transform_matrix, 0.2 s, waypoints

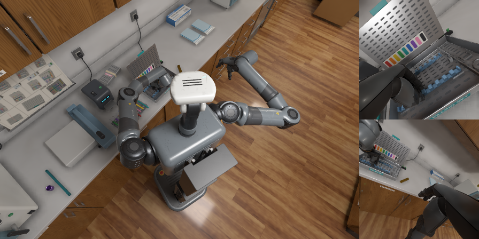R 344 -495 248, 0 0 -100, 100 0 0, 96, tips 17 -13 122, 29 106 123, 6 107 125, -18 107 121. L 577 -130 26, -4 -4 -100, -93 -38 5, 1, tips 16 -37 124, 24 -55 124, 6 -55 124, -14 -43 56. Base. Camera -150 187 1121, 36 -26 -90, -52 -85 4
right matrix: 0.000 1.000 0.001 0.344 1.000 0.000 0.000 -0.495 0.000 0.001 -1.000 0.248; gripper: 0.096; thumb: 0.017 -0.013 0.122; index: 0.029 0.106 0.123; middle: 0.006 0.107 0.125; ring: -0.018 0.107 0.121
left matrix: 0.378 -0.925 -0.035 0.577 -0.926 -0.377 -0.038 -0.130 0.022 0.047 -0.999 0.026; gripper: 0.001; thumb: 0.016 -0.037 0.124; index: 0.024 -0.055 0.124; middle: 0.006 -0.055 0.124; ring: -0.014 -0.043 0.056
base: 0.000 0.000 0.000

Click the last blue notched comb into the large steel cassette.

right matrix: 0.000 1.000 0.000 0.345 1.000 0.000 0.001 -0.495 0.001 0.000 -1.000 0.247
left matrix: 0.377 -0.926 -0.037 0.577 -0.926 -0.376 -0.037 -0.130 0.021 0.049 -0.999 0.022; gripper: 0.000; thumb: 0.021 -0.068 0.109; index: 0.023 -0.039 0.117; middle: 0.006 -0.043 0.117
